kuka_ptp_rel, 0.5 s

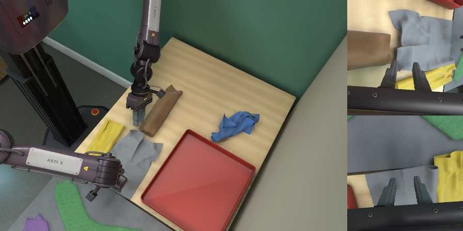R joints 53 30 -79 60 -75 -19 22, 472 -214 859, -16 0 -99, -99 -5 16, 32. L joints 54 41 -102 96 -22 -16 -54, 420 37 882, 22 -50 -84, -4 -86 51, 27. Torso joints 907. Base. Camera 817 -382 1957, -24 42 -88, 85 53 2

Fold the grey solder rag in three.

R: PTP_REL {A1 -0.02, A2 1.78, A3 0.53, A4 3.84, A5 1.34, A6 -1.90, A7 1.67}
L: PTP_REL {A1 0.79, A2 -4.61, A3 6.46, A4 -1.55, A5 -15.22, A6 -6.96, A7 23.53}
